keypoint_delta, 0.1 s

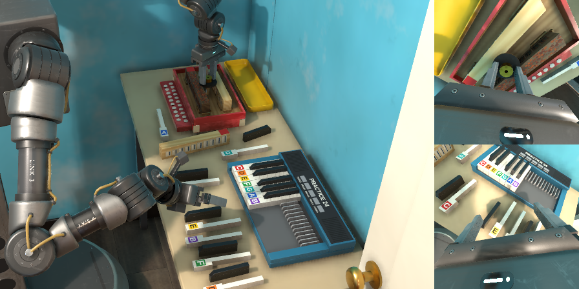R 5 1108 1161, 62 63 46, 76 -36 -53, 110. L 9 1121 1746, 0 100 0, -69 0 -72, 36. Base. Camera 1223, 2 62 78, 100 -4 0

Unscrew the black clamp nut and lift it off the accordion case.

R500500500 L501499500485500521514501477 B500500500
